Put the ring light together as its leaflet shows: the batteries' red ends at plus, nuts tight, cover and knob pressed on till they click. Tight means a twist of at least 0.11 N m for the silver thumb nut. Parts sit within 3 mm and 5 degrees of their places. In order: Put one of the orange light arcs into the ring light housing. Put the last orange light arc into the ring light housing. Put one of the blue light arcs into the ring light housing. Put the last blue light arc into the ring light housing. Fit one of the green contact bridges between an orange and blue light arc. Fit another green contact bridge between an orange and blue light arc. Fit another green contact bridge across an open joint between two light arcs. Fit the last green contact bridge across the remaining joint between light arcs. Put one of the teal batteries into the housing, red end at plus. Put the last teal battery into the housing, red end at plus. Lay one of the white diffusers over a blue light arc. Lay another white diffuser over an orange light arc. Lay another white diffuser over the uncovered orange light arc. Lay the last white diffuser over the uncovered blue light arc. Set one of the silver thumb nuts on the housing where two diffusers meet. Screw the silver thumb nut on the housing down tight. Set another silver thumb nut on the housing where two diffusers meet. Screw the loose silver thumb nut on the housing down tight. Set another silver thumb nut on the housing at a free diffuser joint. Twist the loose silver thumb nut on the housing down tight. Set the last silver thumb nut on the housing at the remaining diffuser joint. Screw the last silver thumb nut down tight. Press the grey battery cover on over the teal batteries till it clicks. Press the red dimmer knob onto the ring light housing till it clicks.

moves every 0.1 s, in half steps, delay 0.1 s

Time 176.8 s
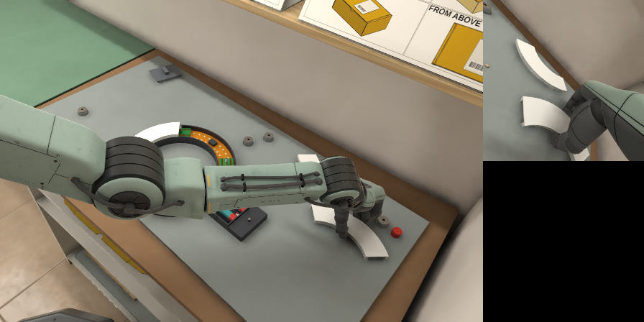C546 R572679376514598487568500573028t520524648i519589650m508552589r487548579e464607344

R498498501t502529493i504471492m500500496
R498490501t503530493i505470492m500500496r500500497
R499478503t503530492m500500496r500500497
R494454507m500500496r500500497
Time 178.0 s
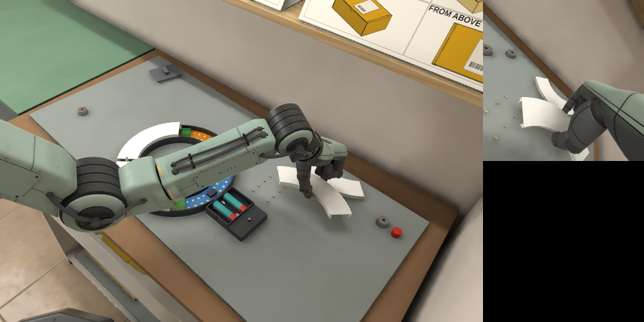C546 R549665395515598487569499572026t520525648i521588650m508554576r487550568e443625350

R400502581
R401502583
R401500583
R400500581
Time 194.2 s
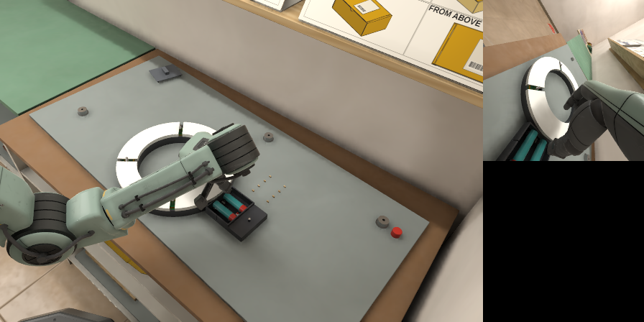C546 R491665397525593528426500568064t519500650i519614651m508552589r487548580e424638342

Rt500487497
hold
hold
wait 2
R503500507500502500500t500508501i500490502
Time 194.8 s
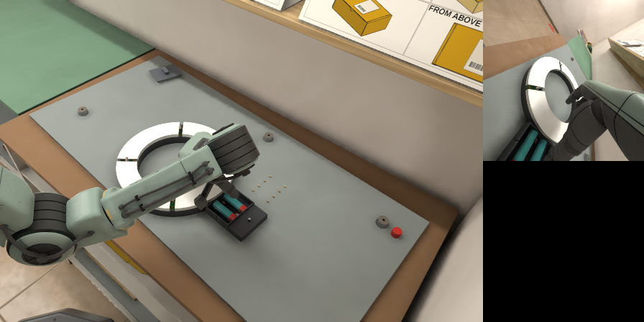C546 R491665397525593528426500568082t519487647i520625648m508552589r487548580e424638342

R509498518499506503500t500512501i500487502
R520498542494516507500t500513501i500486501
R532498567489528511500t500511500i500489500
R542500589489534515500t500510500i500490499
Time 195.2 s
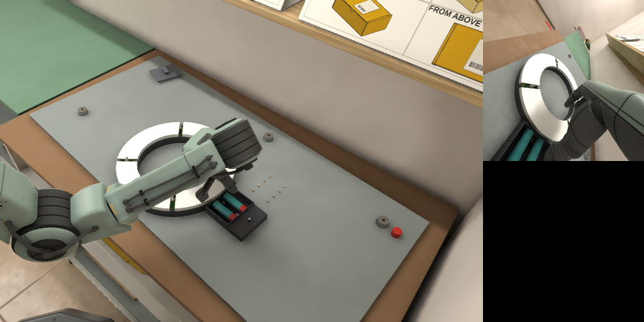C546 R494665404524595522433500574061t520500649i520609650m508552589r487548580e429635346

R548498599489540517500t500509499i500490493
R552496602489542517500t500510494i500490488
R552498602492542518500t501511486i501491484
R549502595494538517500t502511482i502491488
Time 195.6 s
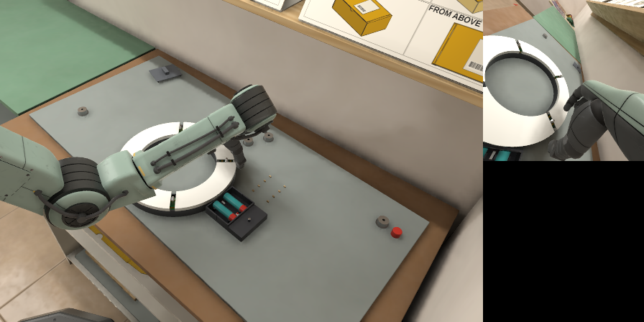C546 R505665425515599507458500591040t520514645i520594640m508552589r487548580e441624360

R543506586495536515500t502508487i502491494
R538516573498530511500t501506494i501496498
R530530557500524511500i500497499
R521538539500518506500
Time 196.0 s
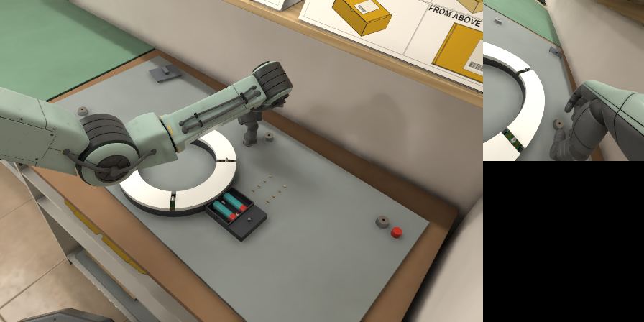C546 R513669442503600500482501598024t522525629i522585631m508552589r487548580e450611370

R510540522503510501500
R504532509502504499500t500503499i500499500
R501520504502502499500t500501499i500499500
R503508501t501504499i501495499m500500498r500500498
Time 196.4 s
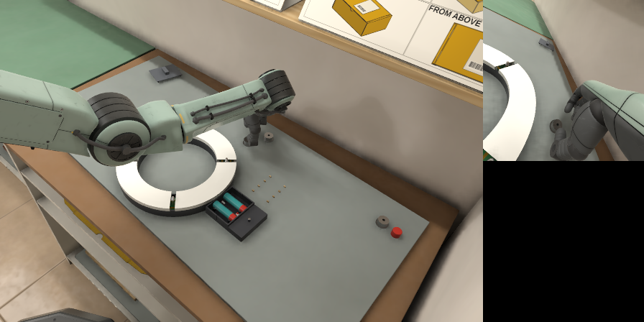C546 R515676447500600499488500599021t522527629i523584630m508552589r487548580e452608372

Rt500501500i500500501m500501500r499500500
Rt500502500i500498500r500500499
Rt500500501i500502500r500500501
Rm500500501
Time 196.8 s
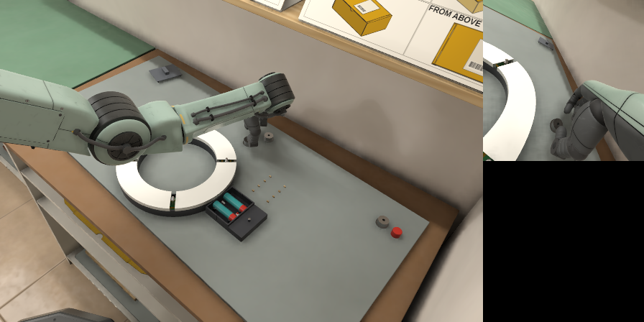C546 R516677447500600500488500599019t522530629i523582630m508553589r486548579e452608372

Ri500502500
hold
R500504500
R500512500
R500520500
R499528498
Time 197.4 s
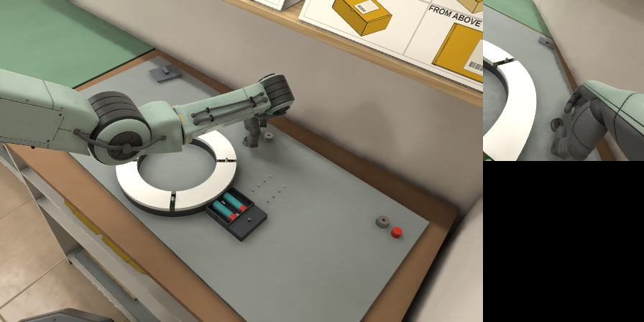C546 R516679447500600500489500599019t522529629i523584630m508553590r486548580e453607372

R499528498
R500518500
R500508500
R500502500
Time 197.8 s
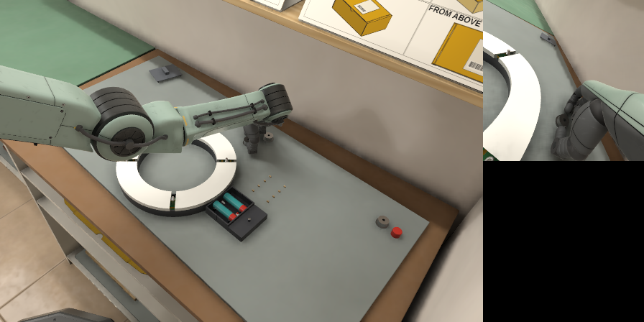C546 R516684447500600500489500599019t522529629i523584630m508553590r486548580e453606373

hold
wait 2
Rt500504499i500497500
Rt500505499i500495500
Rt500505500
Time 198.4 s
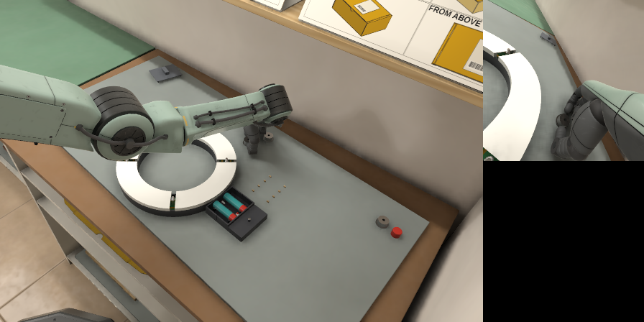C546 R516684447500600500488500599018t523530629i523583630m508553590r486548580e453606373

Ri501495500
Ri501495500
Rt500501500i501495500
Rt500498499i500499499
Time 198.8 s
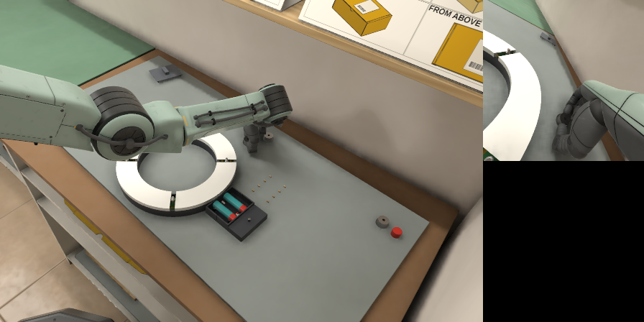C546 R516684447500600500489500599011t523535629i524577631m508553590r486548580e453606373

Rt500502498i500498498m500500498r500500498
Rt500505497i500496497m500500496r500500496
Rt501506498i501495498
R500496500t500506498i501493498m500500496r500500496
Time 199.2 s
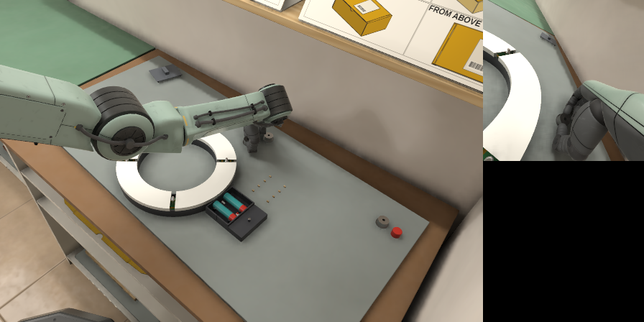C546 R516684447500600500488500599009t523536627i524576629m508553587r486548577e453606373

R500488500m500500496r500500497
R497470497500498500500m500500496r500500497
R492446490500494500500t500506499i501493498m500500496r500501497
R483440472500488500500m500500496r500501497
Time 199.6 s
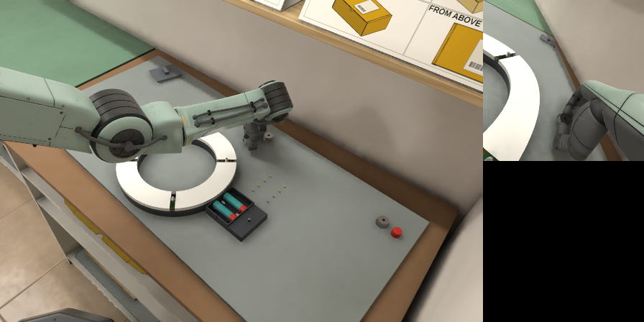C546 R515679446500600500487500599008t523536628i524575630m508553582r486549573e451609371

R469450447498476501500
R458470428498466501500i501493497m500500497r500501497
R454488417499460503500
R453500422499460503500m500501498r500501498
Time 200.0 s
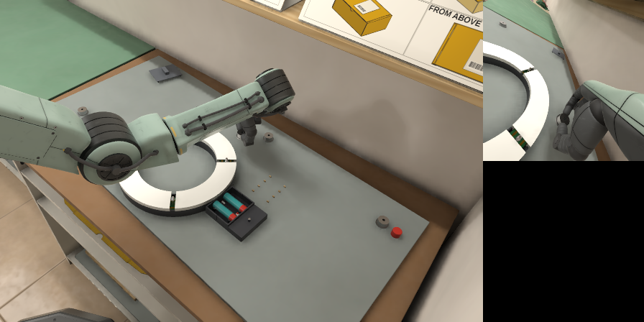C546 R508669434502600501468500595009t522536629i524575631m508553577r486550569e446618364

R463504437499468503500
R473508457497478503500
R487510477497488503500
R495512491
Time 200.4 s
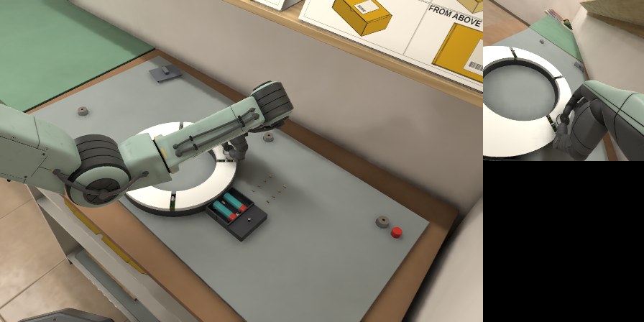C546 R501670422501600500449500586009t522536629i524575631m508554576r486551568e444622360

R499508498
hold
R500500500
hold
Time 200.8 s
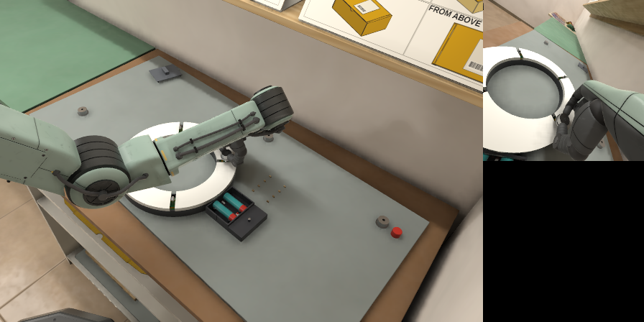C546 R501672421500600500448500585009t522536629i524575631m508554576r486551568e444622360

hold
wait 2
R499502498504500500500
R501504497507500502500
R501508497
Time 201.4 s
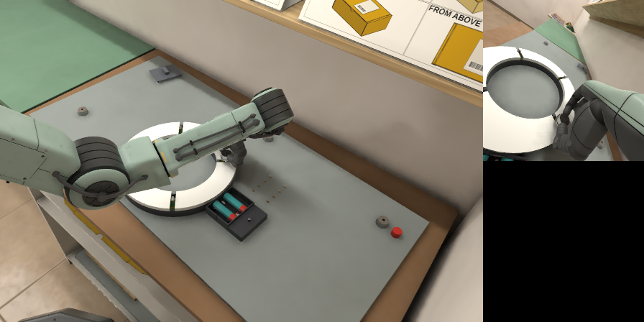C546 R500672421499600502448498585009t522536629i524575631m508554576r486551568e444622359

R500510500
R500510500
R500508500
R500504500
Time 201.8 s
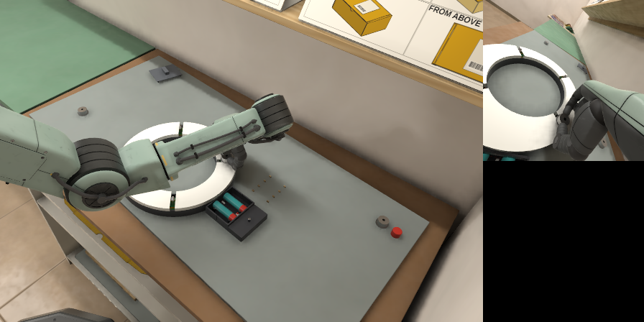C546 R501675421499600503448497585009t522536629i524575630m508554576r486551568e444622359

hold
hold
R500502500500518500500t502509497i502491496r500501500
R499502498500538500500i502490495
R499502498500554500500
